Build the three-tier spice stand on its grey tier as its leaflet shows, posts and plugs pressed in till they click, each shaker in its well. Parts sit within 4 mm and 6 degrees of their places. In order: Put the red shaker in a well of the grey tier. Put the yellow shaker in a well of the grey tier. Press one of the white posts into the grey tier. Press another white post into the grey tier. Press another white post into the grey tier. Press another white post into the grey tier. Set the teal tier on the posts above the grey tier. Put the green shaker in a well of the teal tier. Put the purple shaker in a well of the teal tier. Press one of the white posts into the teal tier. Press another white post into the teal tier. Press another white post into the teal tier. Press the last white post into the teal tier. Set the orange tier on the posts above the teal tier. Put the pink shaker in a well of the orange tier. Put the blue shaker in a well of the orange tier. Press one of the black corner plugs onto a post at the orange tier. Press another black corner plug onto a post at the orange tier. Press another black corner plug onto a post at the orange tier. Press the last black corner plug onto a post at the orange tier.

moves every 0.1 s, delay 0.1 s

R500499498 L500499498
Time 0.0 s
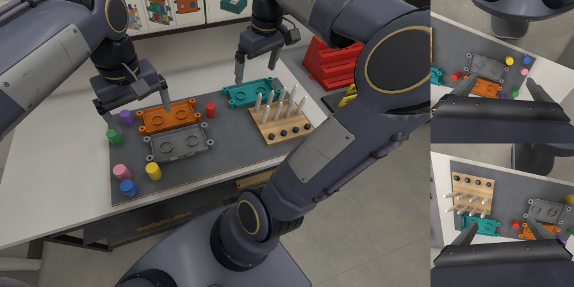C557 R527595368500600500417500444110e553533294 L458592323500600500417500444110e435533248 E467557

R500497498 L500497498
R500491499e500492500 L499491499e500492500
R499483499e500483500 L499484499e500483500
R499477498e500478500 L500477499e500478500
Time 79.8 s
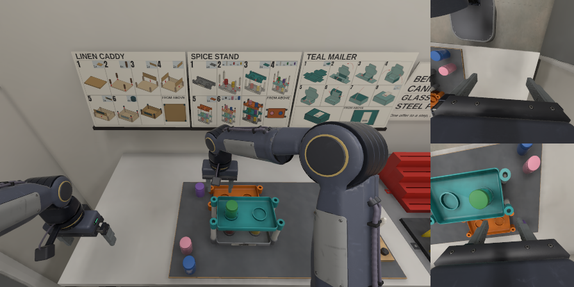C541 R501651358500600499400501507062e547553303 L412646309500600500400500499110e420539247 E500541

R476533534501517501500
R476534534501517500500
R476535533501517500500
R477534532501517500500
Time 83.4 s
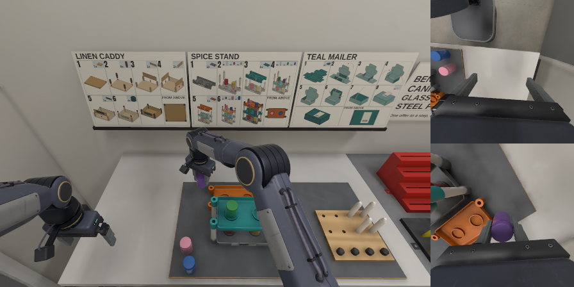C541 R485667381500600500413500549041e524580321 L413646308500600500400500499110e421539247 E500541

R529456478
R534463475
R537469472
R541476469
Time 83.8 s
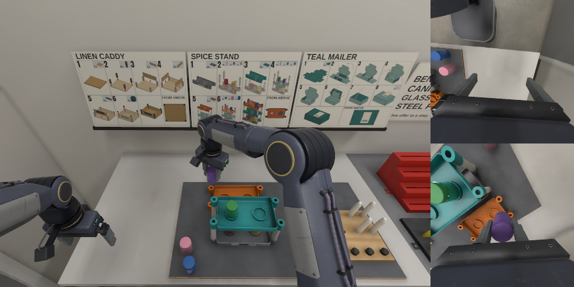C541 R498650372500600500413500549041e536563312 L413646309500600500400500499110e421539247 E500541

R542482468
R544487467
R545493466500500500500
R545500466
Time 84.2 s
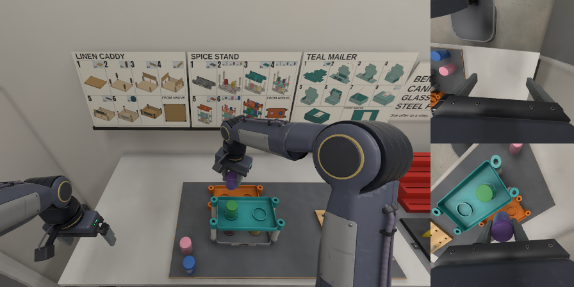C541 R516643358500600500413500549041e550550300 L412646309500600500400500499110e420539247 E500541

R543505467
R541513469
R535519473
R523521482
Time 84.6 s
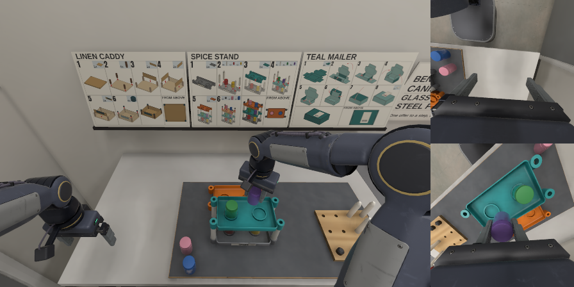C541 R533647345500600501413500549041e562544288 L412646309500600500400500499110e420539248 E500541

R512518490
R504511496
R501503498
hold
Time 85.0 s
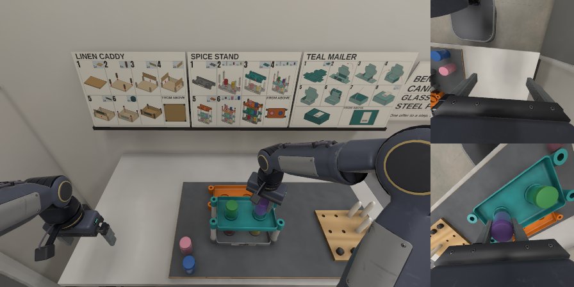C541 R538653342500600500413500549041e564544288 L412646309500600500400500499110e420539247 E500541

hold
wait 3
R500499500
hold
hold
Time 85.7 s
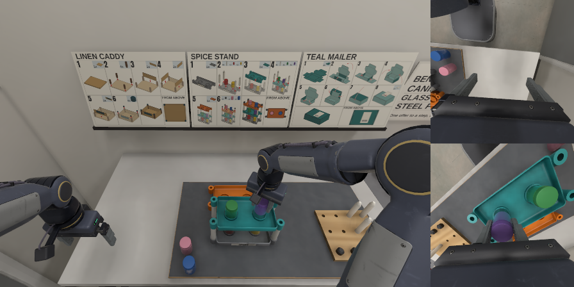C541 R538653342500600500413500549041e564544288 L412646309500600500400500499110e420539247 E500541

hold
R501505498
R501510498
R501511498
R500510499
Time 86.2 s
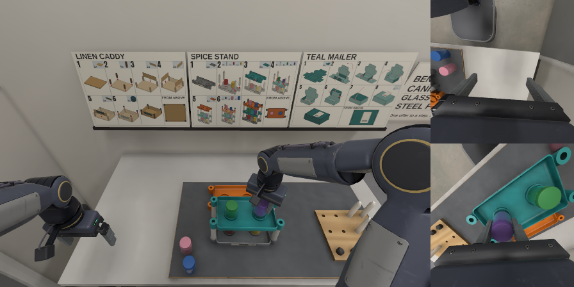C541 R538656342500600500413500549041e563545289 L412646309500600500400500499110e420539248 E500541

R500508499
R500506499
R501504499
R501502499
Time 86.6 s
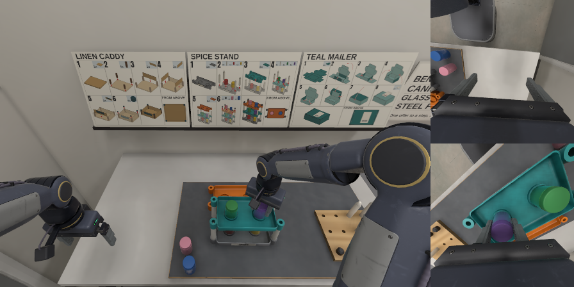C541 R538659342500600500413500549041e563546291 L412646309500600500400500499110e420539247 E500541

hold
hold
R500499499500500500514
hold
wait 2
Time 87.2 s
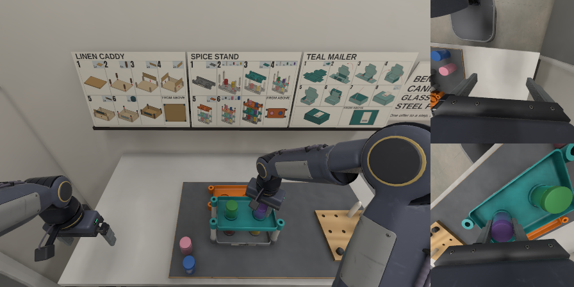C541 R538660342500600500413500549041e562546292 L412646309500600500400500499110e420539247 E500541

hold
hold
R500498499
R500488499
R502476499500500500482
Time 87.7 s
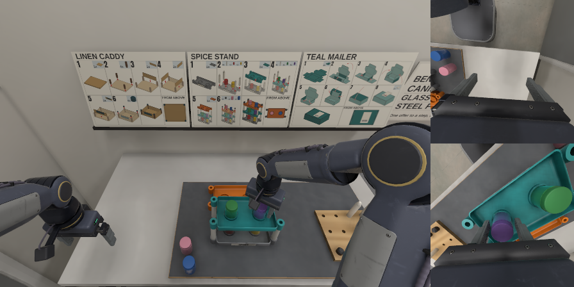C541 R538660342500600500413500549055e562546292 L412646309500600500400500499110e420539247 E500541

R509466500500501500500
R518463502500503500500
R533473504500504500500
R547487506500504500500
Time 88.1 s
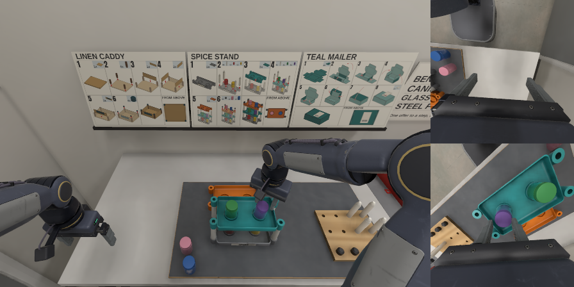C541 R541647342500600500414500551037e566543284 L412646309500600500400500499110e420539248 E500541

R554499506500503500500
R555506507500504500500
R555510507500504500500
R553512507500504500500
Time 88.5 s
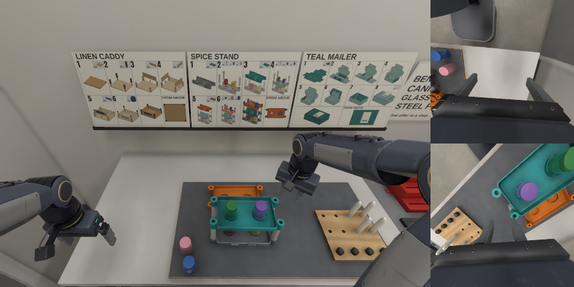C541 R563645346500600500417500556037e573543281 L412646309500600500400500499110e420539248 E500541

R554513506500504500500
R553514506500504499500
R553515506500504499500
R552515506501504500500
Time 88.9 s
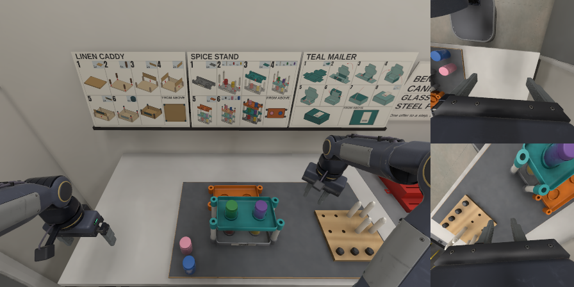C541 R585651349500600500420500560037e578547286 L412646309500600500400500499110e420539248 E500541

R554515507501504500500
R554514507501504500500
R552513507500504499500
R552512506500504499500
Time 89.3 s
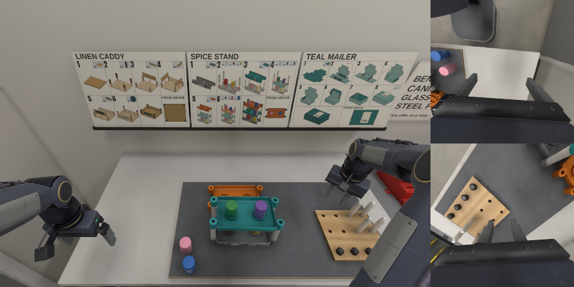C541 R608657352499600500424499565037e585554292 L412646309500600500400500499110e420539247 E500541

R550511506500503500500
R547510506501503500500
R536507505501503499500
R525503503
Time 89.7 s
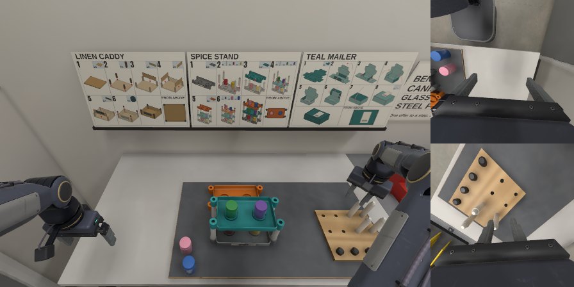C541 R629663356499600500427500569037e593564298 L412646309500600500400500499110e420539247 E500541

R512500500
hold
hold
hold
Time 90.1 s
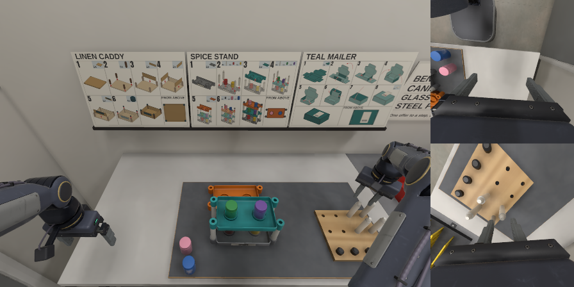C541 R636664356500600500428500570037e596568300 L412646309500600500400500499110e420539247 E500541

hold
hold
R499499499
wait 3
R498509498
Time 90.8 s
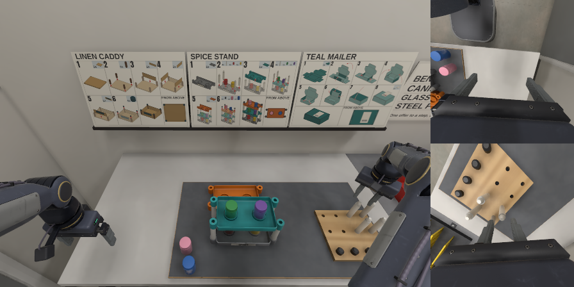C541 R636664356500600500429500570037e596568300 L412646309500600500400500499110e420539247 E500541

R497521496
R498531496
R499534498
R499530499
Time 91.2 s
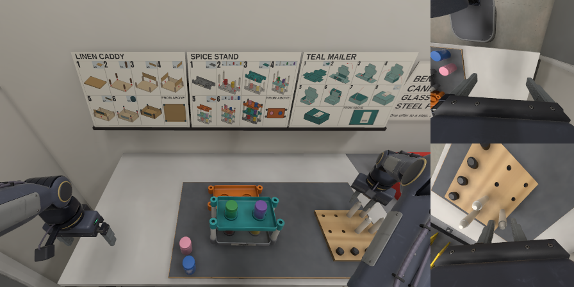C541 R635674356500600500428500570037e597571302 L412646309500600500400500499110e420539247 E500541

R499523499
R500511499
hold
hold
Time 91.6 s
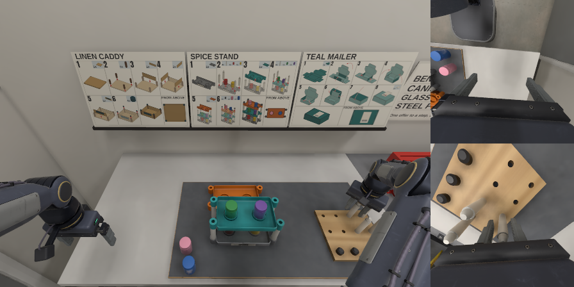C541 R635682356500600500428500570037e599576305 L412646309500600500400500499110e420539247 E500541

R500499500500500500463
hold
R499499499
hold
hold
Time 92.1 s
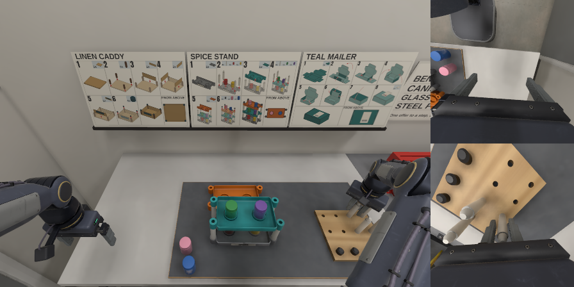C541 R635682356500600500428500570021e599576305 L412646309500600500400500499110e420539247 E500541

hold
R500497499
R500487499
R498474499
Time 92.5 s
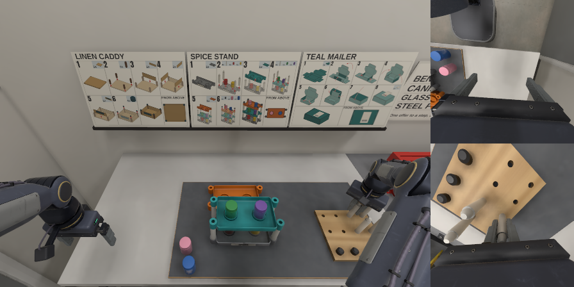C541 R635681356500600500428500570018e599576304 L412646309500600500400500499110e420539247 E500541

R492461499
R484452499
R473451499
R464456498
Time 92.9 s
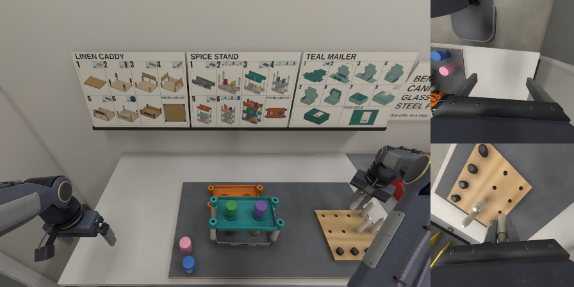C541 R631664356500600500429500570018e595567300 L412646309500600500400500499110e420539247 E500541

R458464498
R454467498
R451472498
R450475498
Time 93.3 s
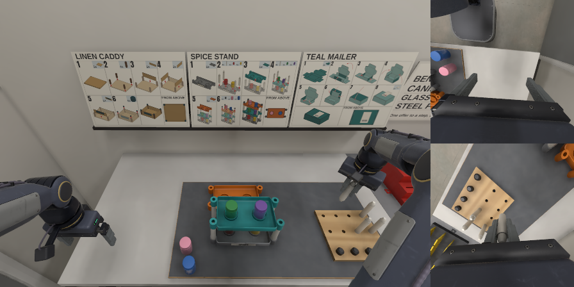C541 R613649355500600500429500570018e586555292 L412646309500600500400500499110e420539247 E500541

R448478498
R446479498e487487486
R447482498
R448484498
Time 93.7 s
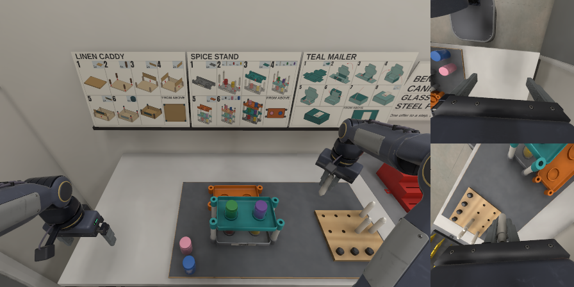C541 R591640354501600500429500570018e579547286 L412646309500600500400500499110e420539247 E500541

R446486498
R445487498
R444488497
R445490498
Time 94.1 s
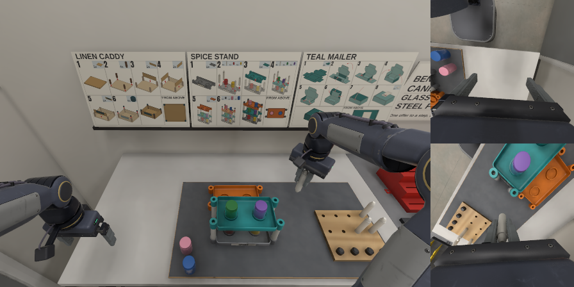C541 R567634354500600500429500570018e573544282 L412646309500600500400500499110e420539247 E500541

R445492498
R444493498
R444494498
R444496498500500501500
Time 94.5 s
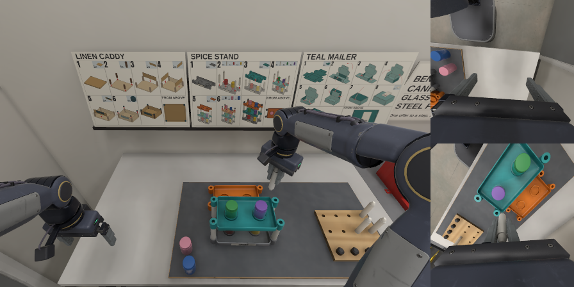C541 R543631353501600500429500570018e566543283 L412646309500600500400500499110e420539247 E500541

R445499497
R445501497
R444504498
R445507498
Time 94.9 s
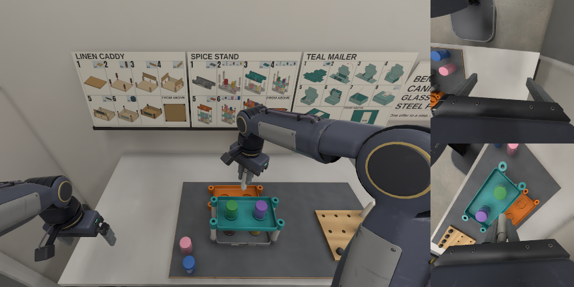C541 R520631352500600500429500570018e557543288 L412646309500600500400500499110e420539247 E500541

R450513498
R457518498
R471520498
R485518499
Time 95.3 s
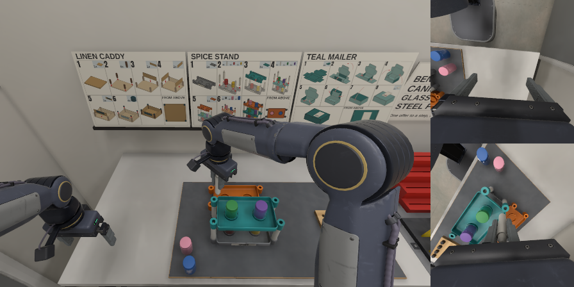C541 R499637352500600500429500570018e545547294 L412646309500600500400500499110e421539247 E500541

R496511499
hold
hold
hold
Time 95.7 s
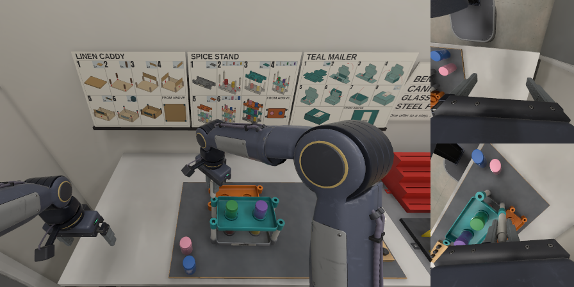C541 R497641352500600500429500570018e541548296 L412646309500600500400500499110e420539247 E500541

hold
hold
R502499499
hold
R502500499
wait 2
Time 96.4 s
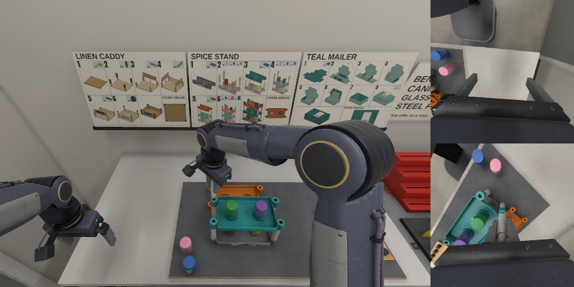C541 R497642352500600500429500570018e542548296 L412646309500600500400500499110e420539247 E500541

R501499499
R502500500
R503501501
R503503502
R501504501
R501507499
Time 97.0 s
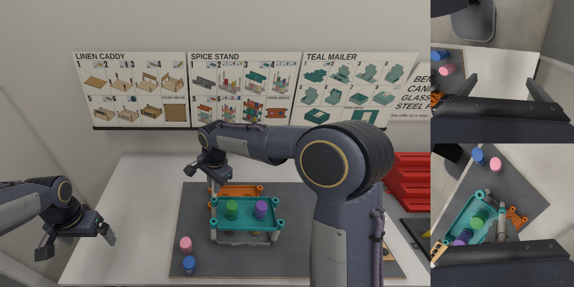C541 R498642352500600500429500570018e542549297 L412646309500600500400500499110e420539247 E500541

R501511498
R501513498
R501513499
R501511499
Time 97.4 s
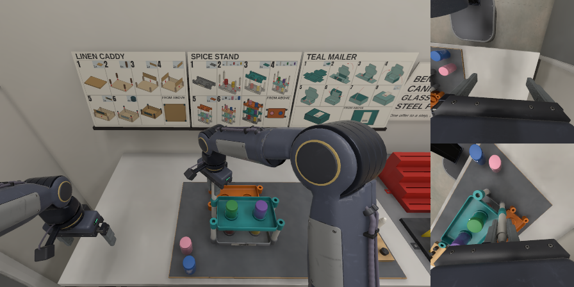C541 R498647352500600500429500570018e541550298 L412646309500600500400500499110e420539247 E500541

R501508499
R501507499
hold
R501504499
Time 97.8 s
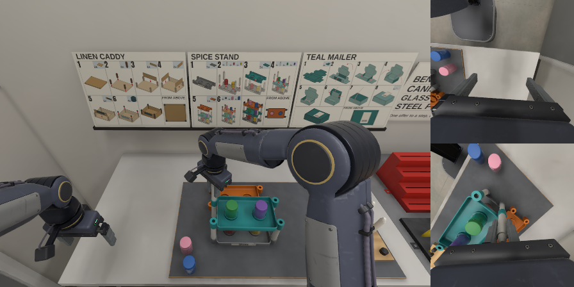C541 R498649353500600500429500570018e540551300 L412646309500600500400500499110e420539248 E500541

R502497499
R502494499
R501494499
hold
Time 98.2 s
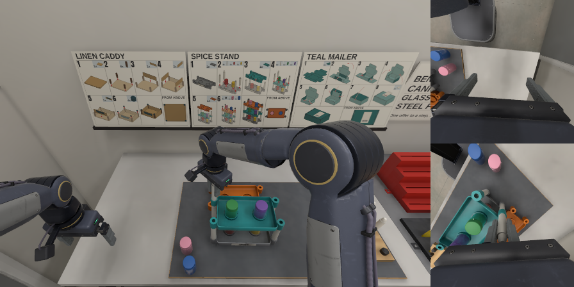C541 R498648352499600500429499570018e541550299 L412646309500600500400500499110e421539247 E500541

hold
hold
R501500499
R501502499500500499515
R501502499
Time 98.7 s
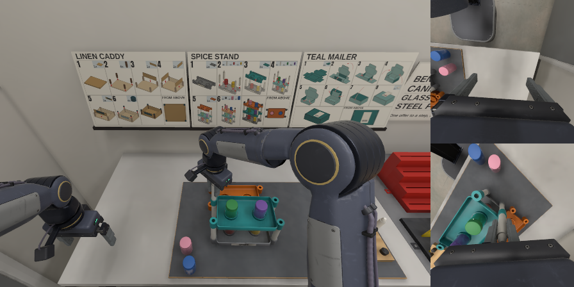C541 R498648352499600500428499570018e541550299 L412646309500600500400500499110e420539247 E500541

hold
hold
R501498499
R501488499
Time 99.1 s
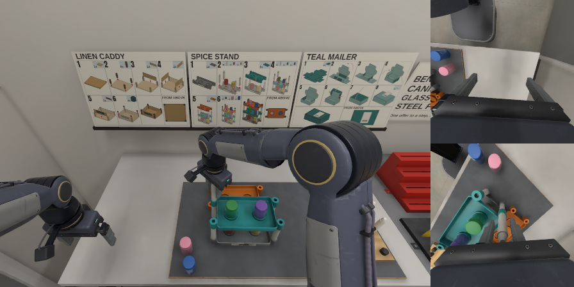C541 R498648352500600500428500570033e540550299 L412646309500600500400500499110e420539247 E500541

R502475499
R504462498
R509455498500500500504
R524461496
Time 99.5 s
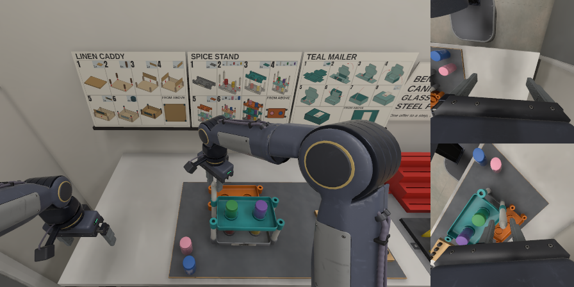C541 R499636352500600501428499570033e543548296 L412646309500600500400500499110e421539247 E500541

R540473495
R552488494
R554497494
R555503494
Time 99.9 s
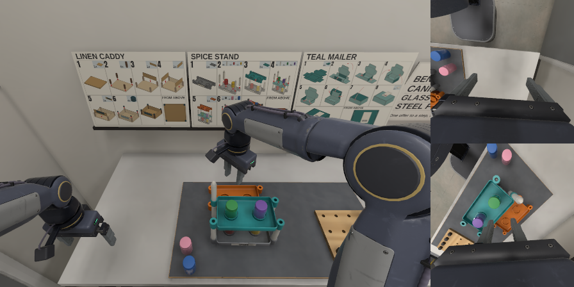C541 R516627351500600500428499570037e553543288 L412646309500600500400500499110e420539247 E500541

R555506494
R554509494
R555511494
R554512494
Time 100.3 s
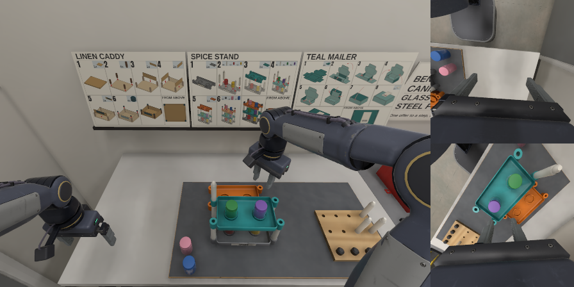C541 R539630349500600500428500570037e564541282 L412646309500600500400500499110e420539248 E500541

R553512494
R553513494
R553515494
R552516494
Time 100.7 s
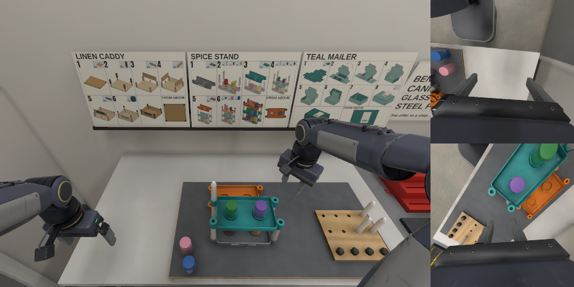C541 R562636347499600500428500570037e571541278 L412646309500600500400500499110e420539248 E500541

R552516494
R552516494
R552517494
R552518494
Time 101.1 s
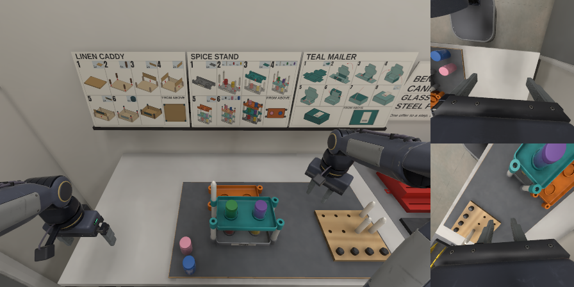C541 R585643345499600500428500570037e576543278 L412646309500600500400500499110e420539248 E500541

R552518494
R552518494
R551518495
R551519494
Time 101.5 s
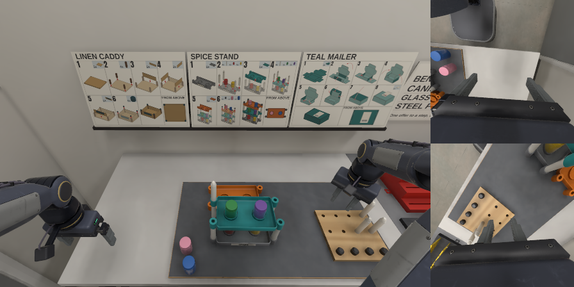C541 R607651343499600500428500570037e582547283 L412646309500600500400500499110e420539248 E500541

R550519494
R548518494
R545517495
R534513496
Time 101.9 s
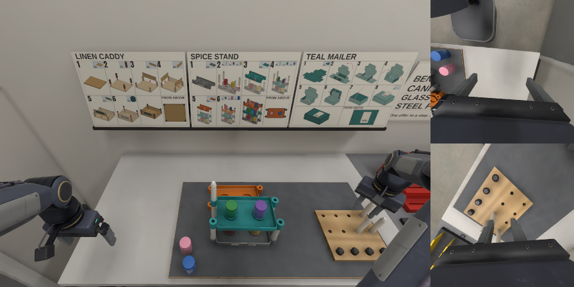C541 R628660341499600500428500570037e590555289 L412646309500600500400500499110e420539247 E500541

R522509497
R511504498
hold
hold
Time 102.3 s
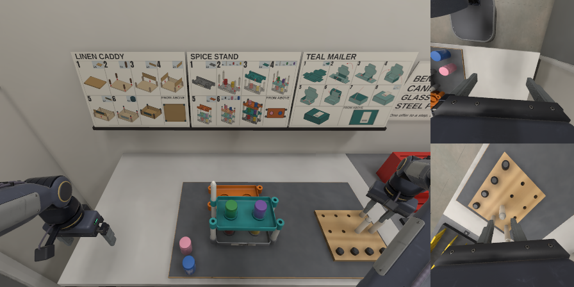C541 R637663340499600500428500570037e595560291 L412646309500600500400500499110e420539247 E500541

hold
hold
R499499499
R498499499
hold
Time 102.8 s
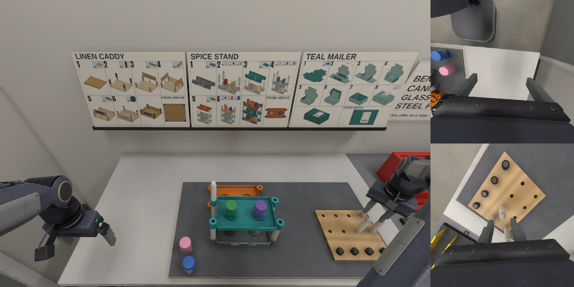C541 R636663340500600500428500570037e595560291 L412646309500600500400500499110e420539247 E500541

hold
R499499499
hold
R499501499
R498510497
R497521496
